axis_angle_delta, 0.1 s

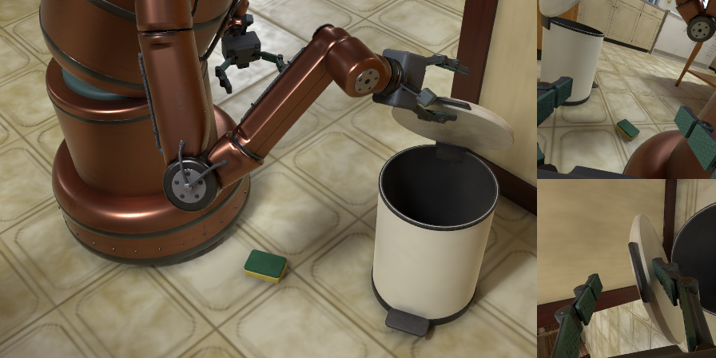R 707 -274 574, 71 44 -55, -23 -59 -77, 77. L 302 71 337, 36 -93 -9, -93 -37 6, 138. Camera 472 -1329 1403, -8 70 -71, 100 6 -6

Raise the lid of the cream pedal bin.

right position: 2.2 5.8 1.3; rotation: -0.92 0.39 0.00 3.2; gripper: 7.7
left position: 0.0 0.0 0.0
